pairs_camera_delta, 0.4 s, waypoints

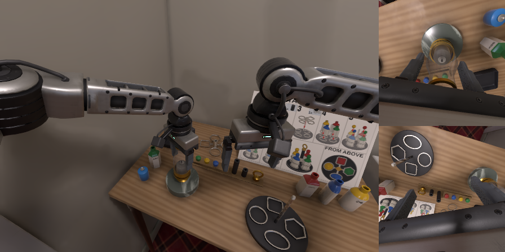R 147 93 374, 0 81 58, -100 5 -7, 110. L -26 109 506, 0 81 58, -63 -45 63, 68. Base. Camera 518, 0 -81 -58

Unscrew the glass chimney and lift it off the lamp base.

R: position x=+0 y=+0 z=+0 | L: position x=+0 y=+0 z=+0 rotation rx=+0.4 ry=+38.7 rz=+27.7 | base forward=+0 left=+0 turn_left=+0.0
